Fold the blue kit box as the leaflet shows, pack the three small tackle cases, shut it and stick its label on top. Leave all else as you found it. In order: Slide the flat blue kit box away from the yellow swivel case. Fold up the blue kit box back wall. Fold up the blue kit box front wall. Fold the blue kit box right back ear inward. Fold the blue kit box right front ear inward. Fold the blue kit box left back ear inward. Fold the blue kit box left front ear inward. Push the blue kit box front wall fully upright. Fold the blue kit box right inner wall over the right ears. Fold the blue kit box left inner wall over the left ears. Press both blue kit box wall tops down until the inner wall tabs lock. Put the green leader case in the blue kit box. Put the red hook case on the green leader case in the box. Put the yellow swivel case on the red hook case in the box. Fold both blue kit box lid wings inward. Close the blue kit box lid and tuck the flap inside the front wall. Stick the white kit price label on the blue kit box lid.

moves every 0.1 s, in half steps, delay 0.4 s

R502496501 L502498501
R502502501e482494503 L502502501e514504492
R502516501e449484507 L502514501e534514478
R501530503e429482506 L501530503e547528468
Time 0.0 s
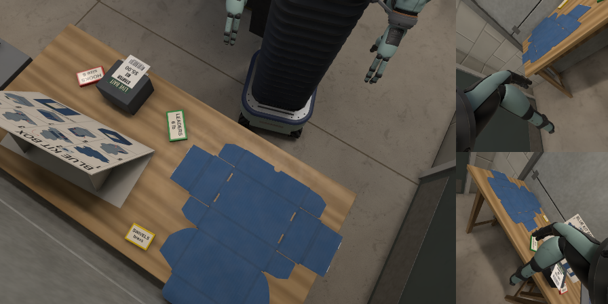C572 R510660388500600500475500403081t513490603i518589604m503590605e490667457 L604672369500600500525500597081t513510603i518411604m503410605e641681432

R502542501e429486506 L502544501e554536465
R500552500e438488507 L502552501e553534469
R500546500e449490504 L502546501e530536481
R501536503e460496497 L502538501e502542492
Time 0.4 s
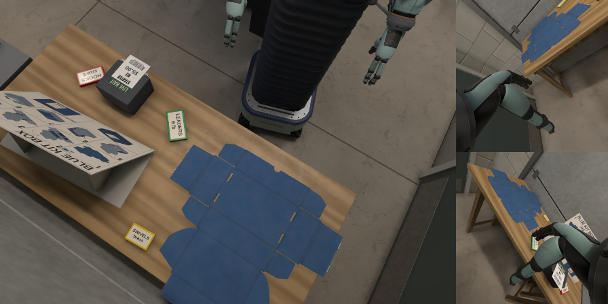C572 R510663388500600500475500403081t513490603i518589604m503590605e485665458 L604675369500600500525500597081t513510603i518411604m503410605e645682430

R502536504e464496495 L501538503e495544497
R502536504e466494494 L501536503e494546499
R501534503e467490492 L502534501e496544495
R502530501e467484489 L502532501e500542488
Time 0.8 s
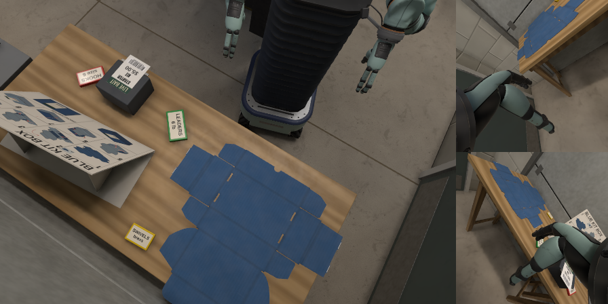C572 R510676387500600500475500403081t513490603i518589604m503590605e469663459 L604688369500600500525500597081t513510603i518411604m503410605e655692424

R502518501e469476486 L503522502e487542487
Re476468490 Le484526492
L501496503
hold
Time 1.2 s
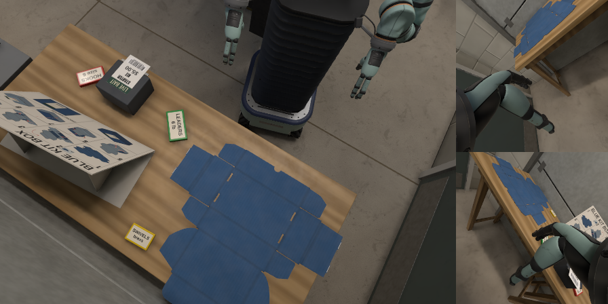C572 R510684388500600500475500403081t513490603i518589604m503590605e464662458 L604695369500600500525500597081t513510603i518411604m503410605e655700423

hold
hold
hold
B505503497
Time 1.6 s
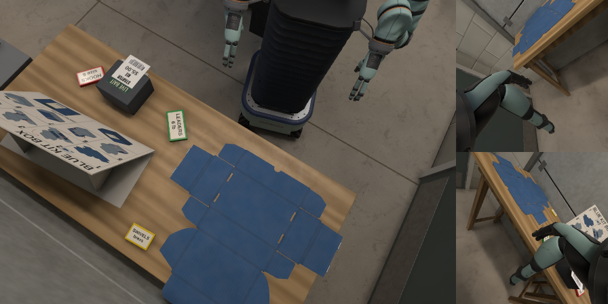C572 R510685388500600500475500403081t513490603i518589604m503590605e458656456 L604697369500600500525500597081t513510603i518411604m503410605e652706422

B514508490
B524514483
R505500491 B533520478
B541524473
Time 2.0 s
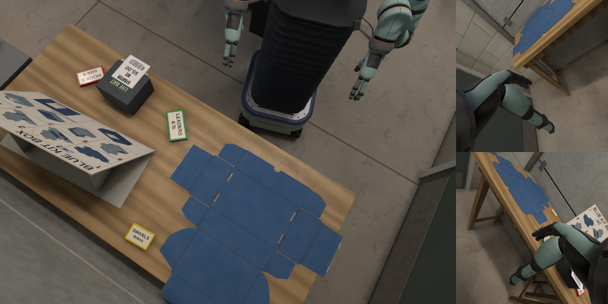C572 R510685388500600500475500403081t513490603i518589604m503590605e459657456 L604697369500600500525500597081t513510603i518411604m503410605e652705420

B547527468
B552529465
B555531463
B556532462
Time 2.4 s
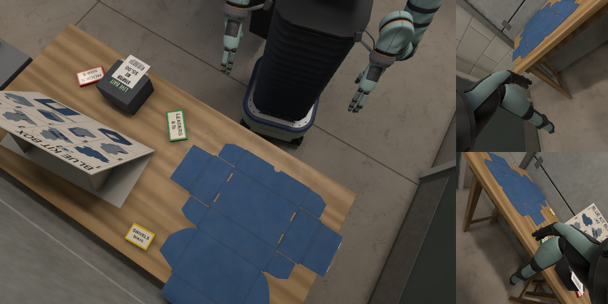C572 R509685380500600500469500405081t513490603i518589604m503590605e461657451 L602697355500600500531500595081t513510603i518411604m503410605e653705408

B555531463
B553530465
B548527468
B541524471
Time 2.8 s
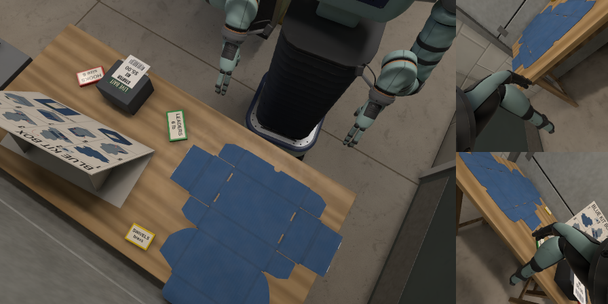C572 R506685362500600500459500409081t513490603i518589604m503590605e466657440 L596697328500600500541500591081t513510603i518411604m503410605e652705376

B534520476
B525515483
B516509490
B506504496
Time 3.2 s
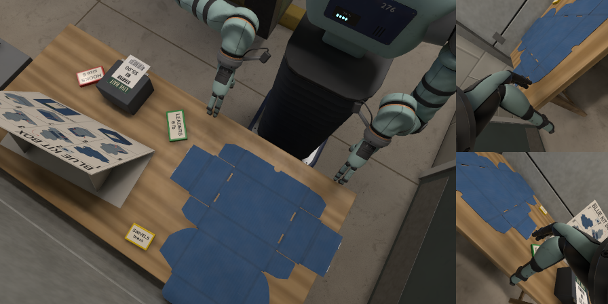C572 R501685344500600500449500414081t513490603i518589604m503590605e471657426 L586698300500600500551500586081t513510603i518411604m503410605e647705338

hold
hold
hold
hold
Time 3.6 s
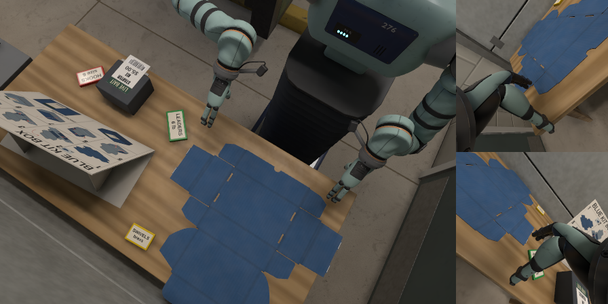C572 R499685339500600500446500416081t513490603i518589604m503590605e472656421 L582698291500600500554500584081t513510603i518411604m503410605e645706327

hold
hold
hold
hold
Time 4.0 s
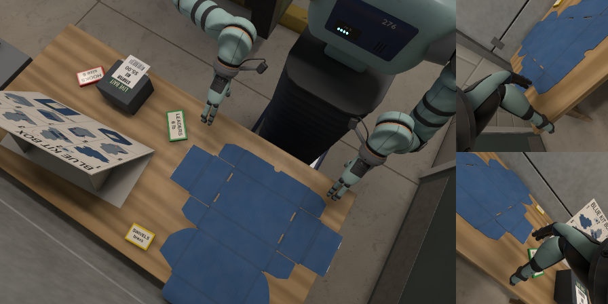C572 R499685340500600500446500416081t513490603i518589604m503590605e472657421 L582697293500600500554500584081t513510603i518411604m503410605e645705327

Rt504502501i500502499
Rt528520501i501511495m500507499
Rt548546491i502519490m500518495
Rt545568474i504528480m500527490
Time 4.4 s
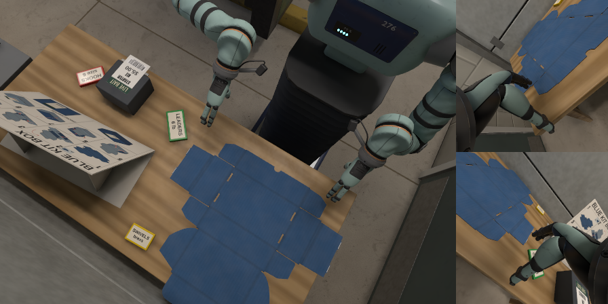C572 R499685340500600500446500416081t513490603i518589604m503590605e472657421 L582697292500600500554500584081t513510603i518411604m503410605e645705327

Rt514575461m500526487
Rt489556468m500520486
Rt482530483
Rt487512494i501503496m500506494
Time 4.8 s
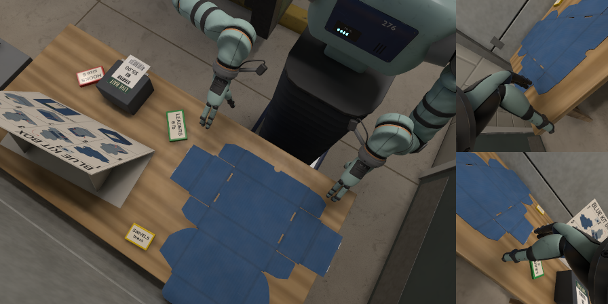C572 R499685340500600500446500416065t561529596i520607595m503607601e472657421 L582697292500600500554500584081t513510603i518411604m503410605e645705327

Rt492505498
R488510477503494495500i501503497 L493500477501504498500t500495501i500505501m500506500
R466530433511482486500 L478504436504508498500t500489501i500511501m500511500
R449544402515474479500 L468508406505512496500t500489501i500512501m500512500
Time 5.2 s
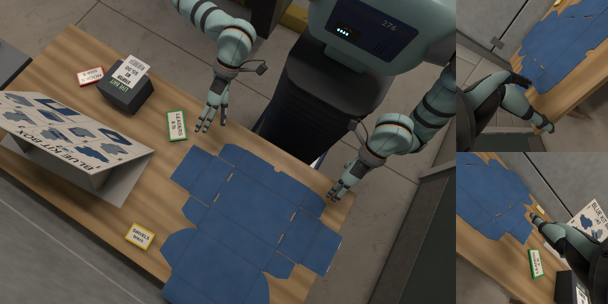C572 R499685340500600500446500416027t553583565i522617585m503626588e472657421 L582697292500600500554500584081t513510603i518411604m503410605e645705327

R442550393516472477500t500501499i500502497e518538420 L464510397506514494500t500496501i500501500m500501500
R444550394515472479500i500502497 L464506397507514497500t500486501i500507501m500503500
R445550397513472478500 L466504401505514499500t500497500i500503500m500504500
R459536424509480485500 L468504402504514498500t500500499i500502499m500505500
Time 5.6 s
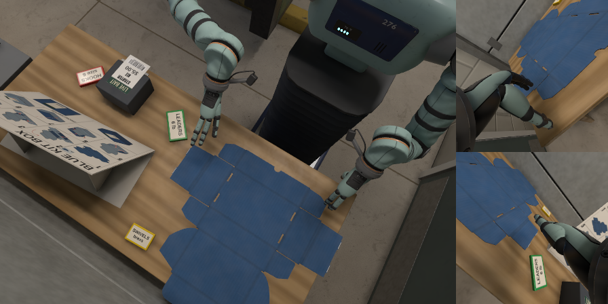C572 R492691328510599508456512411025t547586564i523619583m503628586e473661413 L578699281503600503559496581068t513501605i518421606m503420605e643701317

R484514465503490495500 L466506401503512495500t500503499i500500499m500503500
R499500495 L465506402505512496500t500492500i500505500m500504500
L465506402504514498500t500499500i500501500m500501500
L473504424501512498500
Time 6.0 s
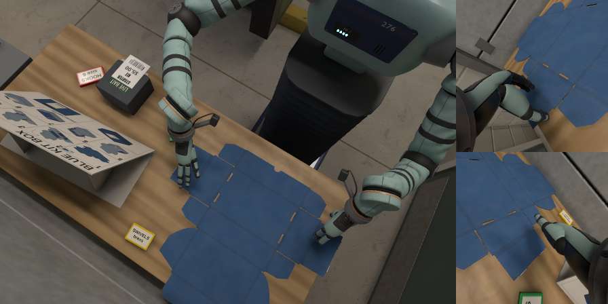C572 R482701308523595522476527407024t547587563i522619583m503628586e477665397 L570701261507599507566490574057t513494605i518425606m504423605e640694305

L488500465
Lm500499500
hold
hold
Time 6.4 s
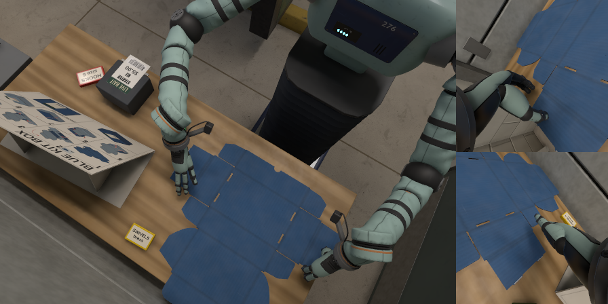C572 R481703306523595523479528406024t547587563i522619583m503628586e478665391 L562703239511599511573484567054t513493605i518427605m504426605e631682292

hold
hold
R502496501 L501496503
R503494502 L501494503
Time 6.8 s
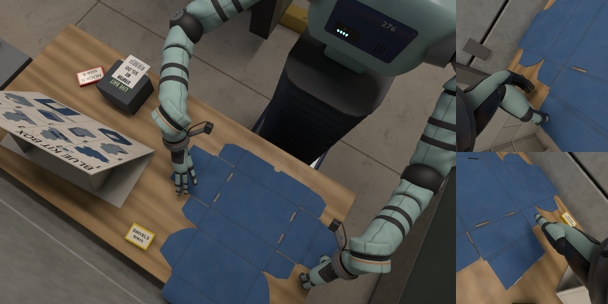C572 R481703306522595523479527406024t547587563i522619583m503628586e478665391 L561703237511599510573485566057t513495605i518426605m504426605e629679290

hold
hold
hold
R501516503 L503518502
R499534502 L502540504
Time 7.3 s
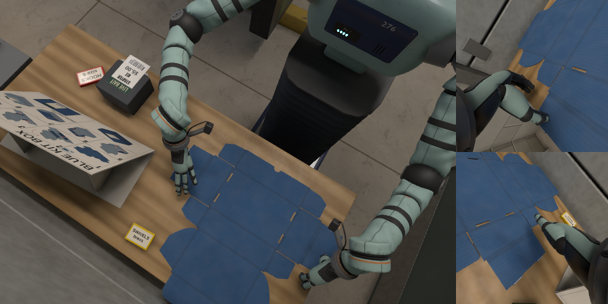C572 R481702306522595523479527406024t547587563i522619583m503628586e478665391 L561703237512599510573485566057t513495605i518426605m504425605e629679290

R500532500 L502540504
R502526501 L502530501
R502524504 L502514501
R502520504
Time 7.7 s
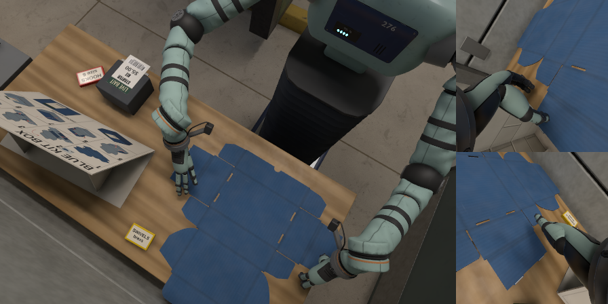C572 R480706306523595523479527406024t547587563i522619583m503628586e479667392 L561708237512599510573485566057t513495605i518426605m504425605e629680291

R502510501 Li500499500
hold
R501504498
Rm500499502
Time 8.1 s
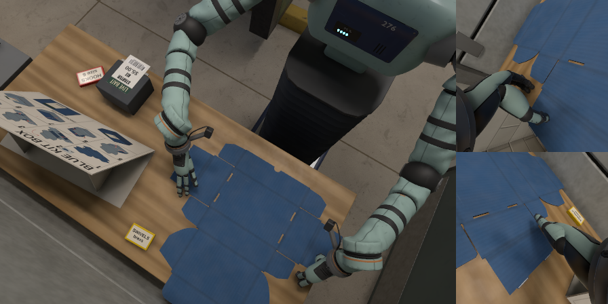C572 R481712306522595522479527406025t547587563i522619583m504629585e481669392 L561711237511599510574486566057t513495605i518426605m503425605e630681292

R503502499 L502504501
R511500502m499498503 L499504509
R517496503m499497504 L499504518
R520492505 L498502522
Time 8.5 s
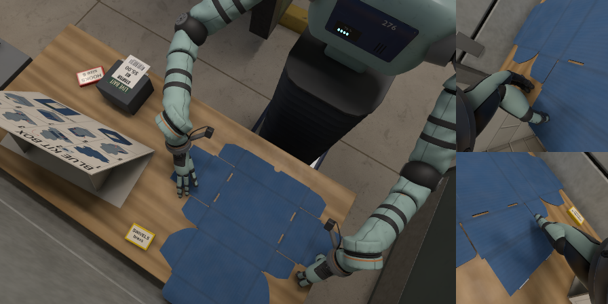C572 R480712306522595521478526406025t547587563i522619583m504630584e481670392 L561711237511599509574486566057t513495605i518426605m503425605e630681292

R523492509m501496505 L500502523
R527494525m501495505 L512502535
R531496542m501495505 L525502548i501501501
R534498548m501496503 L534502553
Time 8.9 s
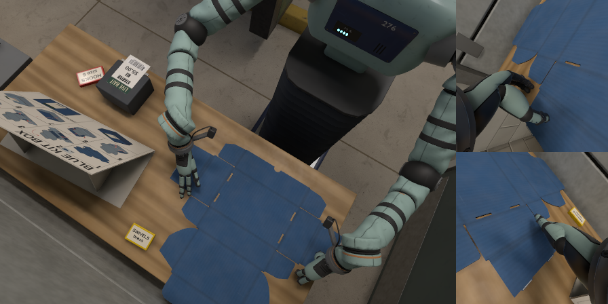C572 R483712307522595521478526406025t547587563i522619583m503630584e481670393 L561711240511599509573486567058t513495605i517424605m503425605e630683293

R533498550m501499500e498510538 L535502551i501503501
R531498549m501500499 L534502548
R532498547m501501499 L533504550i501505500
R532498547 L531504549
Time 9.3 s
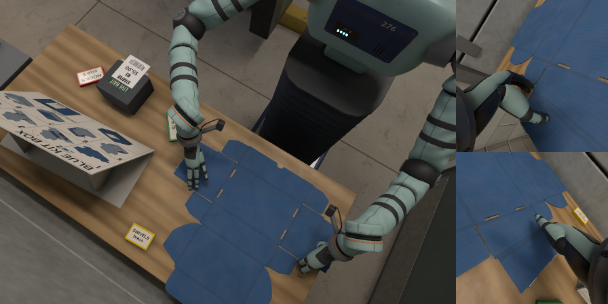C572 R489711314522595522478526406024t547587563i522619583m503627587e479671400 L565711248510599509573486566059t513495605i518422605m503425605e636688298

R531498546 L532504547i500505500
R531498546i500502498 L531502549i500504500
R531498546i500502497m500499501 L531502549
R531498546 L532502547
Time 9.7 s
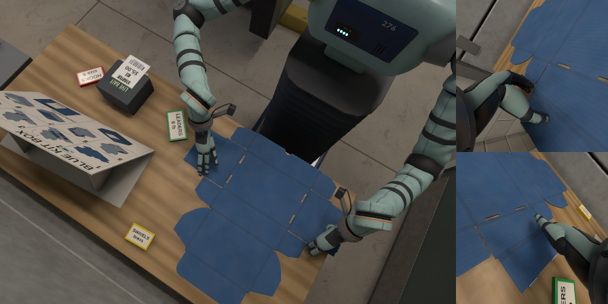C572 R496711325522595522478527406024t547587563i522619583m504628585e479672410 L572711258510599509573486567058t513495605i518425605m503425605e643693303

R528498542i500502497e504502533 L531502546m500502501
R524498533i500502498m500499502 L525502536i500500499
R516498524 L519502527i500499500
R512498519 L515504521i500498500m500503500
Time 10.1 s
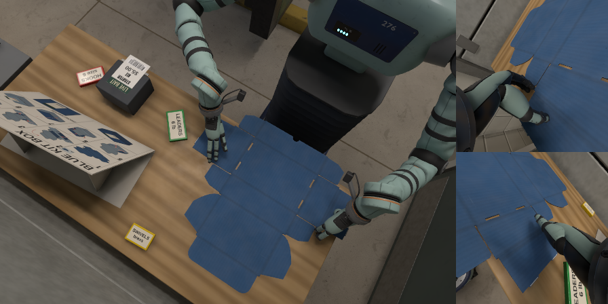C572 R503711335522595522478527406025t547587563i522620583m504629585e478671418 L578711268511599509573486566057t513495605i518428605m503424605e650697309

R513498517i500501498 L515504518
R511498513 L511504516i500499500
R507494509i500499500m500499501 L508498510
R501472503i500499501 L506478501e489498491
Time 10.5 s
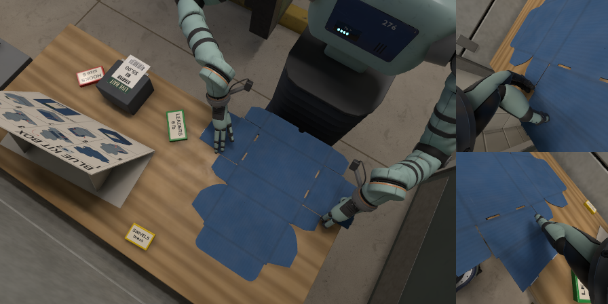C572 R507711341522595522478527406026t547587563i522621581m504629585e479671423 L582711274511599509574486566057t513495605i518426605m503424605e654698313

R490454497500498500500 L500458500501502498500m500500501e481494482
R467466489491482499500 L476466532499510502500m500499500
R446486484483464501500m500501499 L455486568496518507500
R440496480480456502500 L446496587495522509500
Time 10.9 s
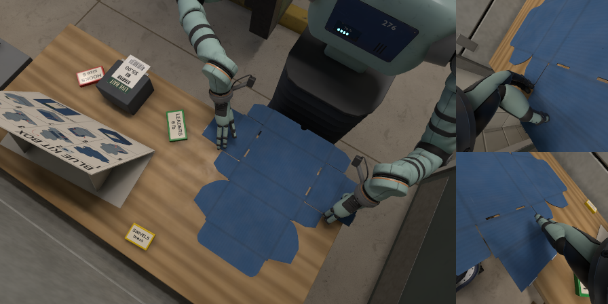C572 R508709342522595522478527406025t547587563i522621581m504628586e478669424 L584709276511599510573485566057t513495605i518425605m503427605e654699313

R439498478478454501500e507516500 L445498588495522509500m500499500
R441496474478456501500e508520491 L446500587495522509500
R445494472479456504500 L446502587497524510500
R446494470479454504500 L447500585497524510500
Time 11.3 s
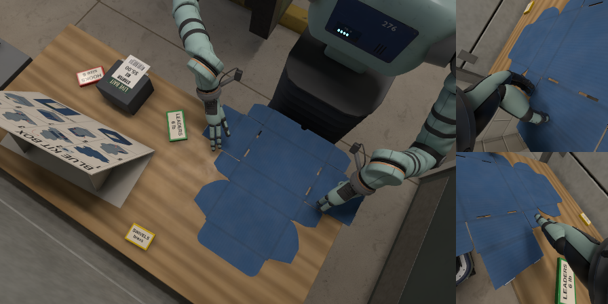C572 R499705339518597518496519402025t547587563i522621581m504629586e477667426 L577706286509599507580489559057t513495605i518425605m503426605e651699314

R447494471477456503500 L451500578497520510500
R451492469477456503500 L470498550499512506500
R452490467478456506500
R453488465478456506500
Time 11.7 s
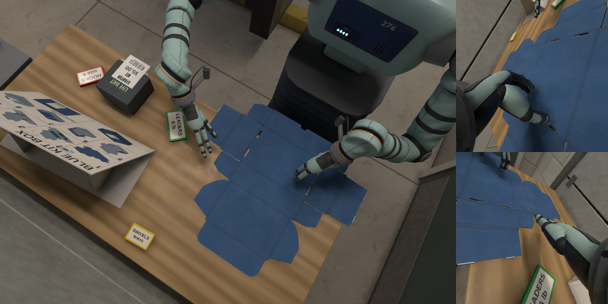C572 R484704332513599506534501406025t547587563i522620581m504629586e478670422 L562706307502600501590497543058t513495605i518425605m503425605e643703321

R459490466481458505500
R477492479489474503500
hold
hold
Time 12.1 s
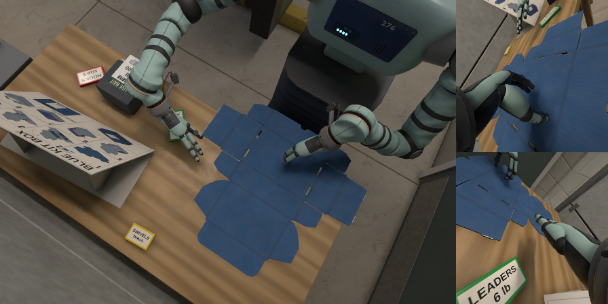C572 R473703326511599495560489421025t547587563i522620581m504629586e478671414 L558706314500600500593500538058t513495605i518425605m503425605e641704322

hold
hold
hold
hold
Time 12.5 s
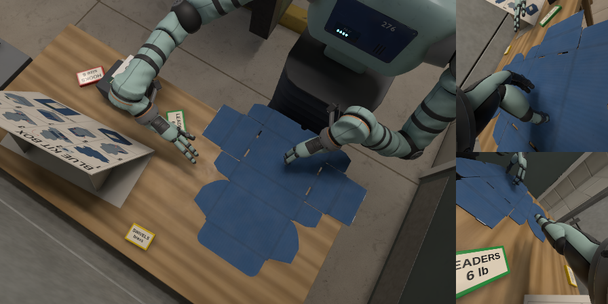C572 R469702322512599489572484433025t547587563i522620581m504629586e477669404 L558706314500600500593500538058t513495605i518425605m503425605e641704322

L504498498
R504496500
hold
hold
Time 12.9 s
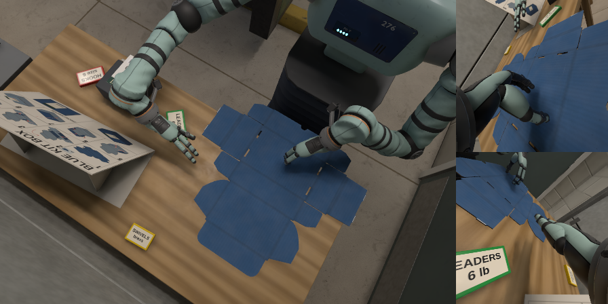C572 R469702322511599490572484432025t547587563i522620581m504629586e478669404 L558706314500600500593500538058t513495605i518425605m503425605e641704322

hold
R505496499 L507516500500502500500
R507494497 L510534499
L510534499
R504494500 L507526500497500501500
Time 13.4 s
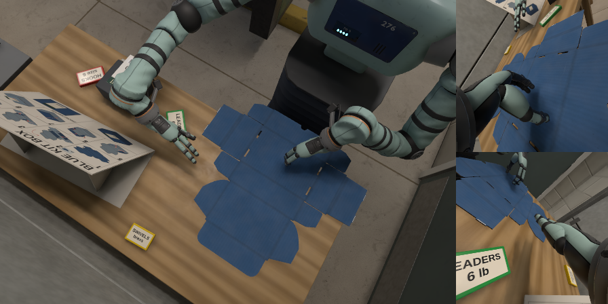C572 R469702322511599490572485432025t547587563i522620581m504629586e478669404 L558706313500600500593500538058t513495605i518425605m503425605e641704322

L503516502492500505500
L505516503485500510500t500501500
L505518503477500514500
L505518503471500518500
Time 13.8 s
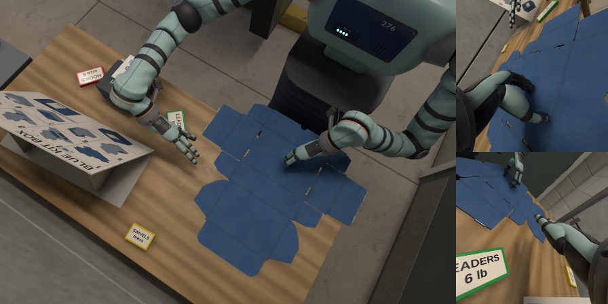C572 R470702321511599490572485432025t547587563i522620581m504629586e478669404 L560712313499600500593501537058t513495605i518425605m503425605e646704322

L507518504468500518500
L505518503467500520500
L504518500469502521500
L504520498470502519500m501500502
